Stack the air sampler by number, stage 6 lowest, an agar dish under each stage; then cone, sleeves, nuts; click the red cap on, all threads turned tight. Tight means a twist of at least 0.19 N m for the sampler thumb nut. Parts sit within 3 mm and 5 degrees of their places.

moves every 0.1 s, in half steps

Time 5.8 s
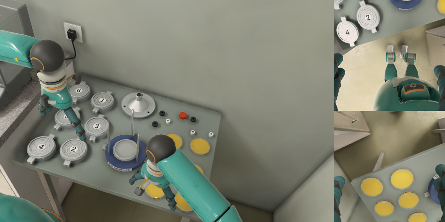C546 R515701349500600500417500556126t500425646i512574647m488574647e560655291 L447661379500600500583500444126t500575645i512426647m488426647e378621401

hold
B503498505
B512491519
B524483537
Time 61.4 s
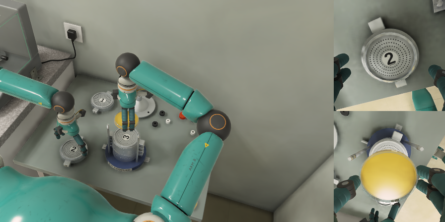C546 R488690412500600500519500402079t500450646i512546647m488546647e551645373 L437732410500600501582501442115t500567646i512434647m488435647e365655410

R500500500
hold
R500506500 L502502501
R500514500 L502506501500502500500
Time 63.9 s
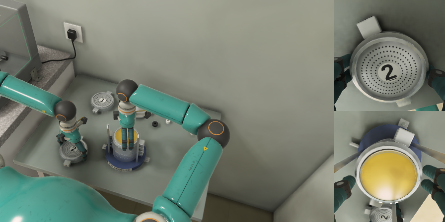C546 R488716412499600501519501402098t500441646i512556647m488556647e554657375 L437744410500600501581501442097t500557646i512443647m488444647e367659412

Rt500501500i500501500m500501500 Lt500464497
R500496500t500502500 L500498500t500464496
R500486500 L500486500
R500472500 L500470500
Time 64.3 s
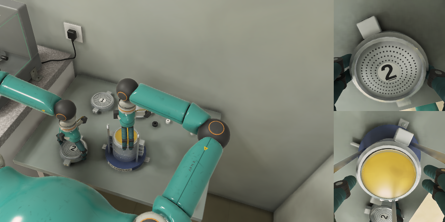C546 R488714412499600501519501402097t500443646i512557647m488556647e554656375 L437742410500600501581501442096t500557646i512443647m488444647e367659412

R500448500 L500442500
R500424500 L502418501500498500500
R501406498 L504402500500496500500
R507406494e493448486 L509394500500494500500e495450482
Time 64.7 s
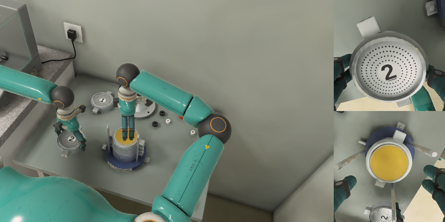C546 R488697412499600501519501402097t500443646i512557647m488556647e553650374 L438724410500600501582501443096t500557646i512443647m488444647e364652409

R528434477 L513392501500490500500e503450484
R551472459 L517394501500486500500e510454487
R566516451 L524396500499480502500e520458494
R571542449 L534396502499474502500e531458499
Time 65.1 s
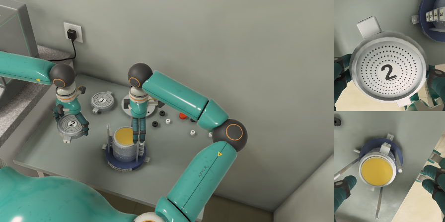C546 R499693403499600501519501402097t500443646i512557647m488556647e561646367 L442701410500600501589501454096t500557646i512443647m488444647e366642406

R570556446 L545406503500462500500e545458503
R570558446 L556418503500452500500e557458506
R570556446 L565436503500446500500e566458505
R570556446498498499500 L568460504498444499500
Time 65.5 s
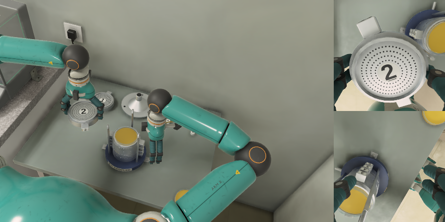C546 R515706392499600501519501402097t500443646i512557647m488556647e577651354 L454685411500600501599500488096t500557646i512443647m488444647e378633407

R570556446 L568480504500442500500
R569554448 L568492504500440500500
R570556446 L571502503500440500500
R571556444 L571504503500442500500
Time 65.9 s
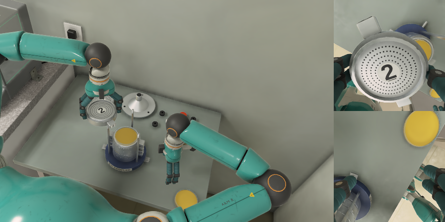C546 R530718380499600501520501402097t500443646i512557647m488556647e588657337 L469684412499600500595501532096t500557646i512443647m488444647e393629409

R568556445e532504405 L569506503500442500500e568484495
R568554447e523498405 L566508504500442500500e565484492
R564550450 L565512503501444498500
R558546454 L557516504503450499500
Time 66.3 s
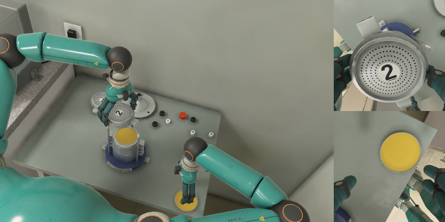C546 R544729369499600501520501402097t500443646i512557647m488556647e594657316 L483686413500600500574500568096t500557646i512443647m488444647e407626408

R543534467 L540520503500464500500
R526520481 L523518502500480500500
R510510492 L510512502501492498500
hold
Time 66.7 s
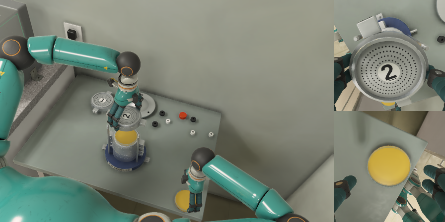C546 R549733365499600500520501402097t500443646i512557647m488556647e594657308 L488689413500600500564500577096t500557646i512443647m488444647e414627408

hold
hold
R500502500 L501510498
R500506500 L501524498
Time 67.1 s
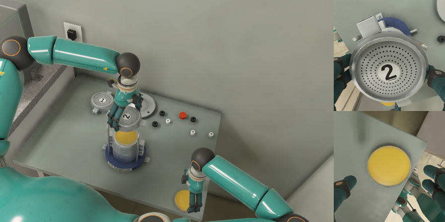C546 R549733365499600501520501402097t500443646i512557647m488556647e594657308 L488691413500600500564500577096t500557646i512443647m488444647e414627408

R500516500497498501500 L501546498501500503500
R500522500 L501564498
R500530500 L500578500
R500532500 L500580500
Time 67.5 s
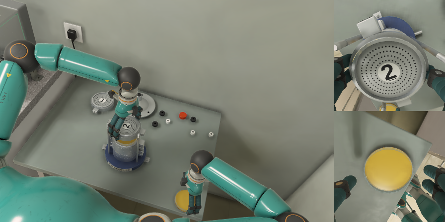C546 R549739365499600499521500402097t500443646i512557647m488556647e595658309 L488705413499600501564500577096t500557646i512443647m488444647e415632411

R500530500 L500564500
R501526498 L500544500e508514506
R501518498 L500528500e505506502
R500510500 L500520500
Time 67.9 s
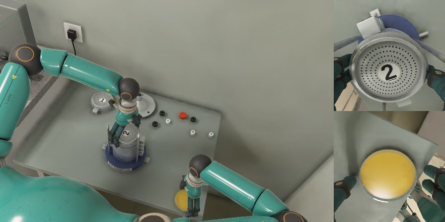C546 R549743365499600499521500402097t500443646i512557647m488556647e595660311 L488714413499600501564500577096t500557646i512443647m488444647e417636413

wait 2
L500502500
R500500500
Rt500503500i500496500m500496500 Lt500473499i500523500m500523500
Rt500511500i500488500m500489500 Lt500491501i500508501m500508501
Rm500488500 Lt500501500i500499500m500499500
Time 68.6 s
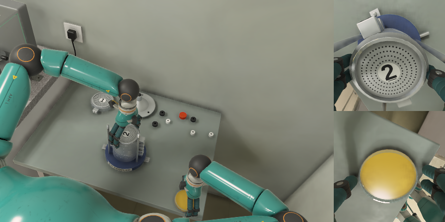C546 R549744365499600499521500402089t500446646i512552647m488552647e595661311 L488715413499600501564500577097t500557646i512443647m488443647e417637413

Rt500508500i500490500m500490500 Lt500502500i500498500m500498500
Rt500495500i500499500m500501500 Lt500502500i500497500m500497500
Rt500499500i500498500m500499500 Lt500503500i500496500m500496500
Rt500504500i500496500m500496500 Lt500509500i500492500m500492500
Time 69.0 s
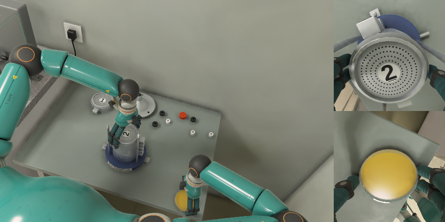C546 R549744365499600499521500402083t500447646i512547647m488548647e595661311 L488715413499600501564500577104t500561645i512440647m488440647e417637413

Rt500510500i500491500m500491500 Lt500506500i500495500m500495500
hold
Rt500510500i500491500m500491500
R500498500 L500498500
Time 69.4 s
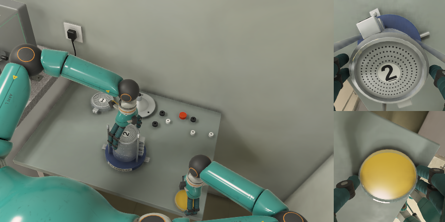C546 R549744365499600499521500402079t500449646i512545647m488545647e595661311 L488715413499600501564500577115t500567645i512434647m488435647e417637413

R500488500 L500488500
R500472500 L500470500
R499446502 L500444500
R497422503 L500420500
